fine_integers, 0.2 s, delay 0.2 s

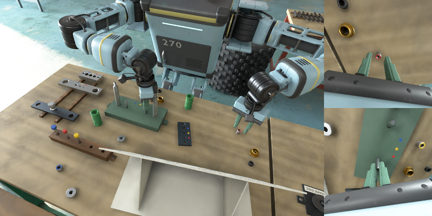R 421 -52 71, -1 0 -100, -87 -50 1, 8. L 364 338 46, 1 1 -100, -38 -93 -1, 32. Base. Camera 923 186 617, -67 -22 -71, -35 94 4
42080,-5244,7068,27125,-15678,-136,846,36354,33762,4626,-30766,6043,-80,3182,0,0,0

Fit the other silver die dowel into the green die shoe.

41987,-5200,6124,27130,-15675,-153,0,36347,33763,4623,-30767,6042,-78,3182,-9,17,0
